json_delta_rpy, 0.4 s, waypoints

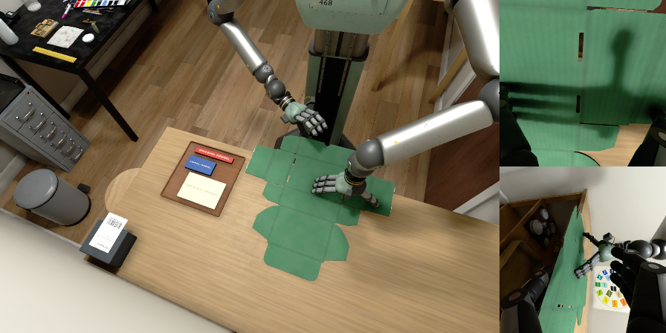R 298 -13 884, 60 78 -19, 11 15 98, 88, tips 0 -55 145, 23 51 147, 0 51 147, -23 51 147. L 481 127 818, 1 -1 -100, 9 100 -1, 126, tips 0 103 125, 23 -102 129, 0 -103 128, -23 -103 128. Base. Camera 915 12 1774, -43 -22 -88, -29 95 -9

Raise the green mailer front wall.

{"right": {"position": {"x": 27.9, "y": -3.0, "z": 39.3}, "rotation": {"roll": 0.0, "pitch": -0.3, "yaw": -0.1}, "grip": 0.60, "thumb": {"thumb_x": 0.0, "thumb_y": 3.9, "thumb_z": -0.1}, "index": {"index_x": 0.0, "index_y": 0.8, "index_z": 0.0}, "middle": {"middle_x": 0.0, "middle_y": 0.8, "middle_z": 0.0}, "ring": {"ring_x": 0.0, "ring_y": 0.8, "ring_z": 0.0}}, "left": {"position": {"x": -4.7, "y": 1.5, "z": -10.7}, "rotation": {"roll": 1.9, "pitch": 0.1, "yaw": -1.5}, "thumb": {"thumb_x": 0.0, "thumb_y": -4.3, "thumb_z": 3.3}, "index": {"index_x": 0.0, "index_y": 2.3, "index_z": 1.5}, "middle": {"middle_x": 0.0, "middle_y": 2.8, "middle_z": 2.4}, "ring": {"ring_x": 0.0, "ring_y": 2.5, "ring_z": 2.2}}, "base": {"forward": 0.0, "left": -0.1, "turn_left": 0.0}}
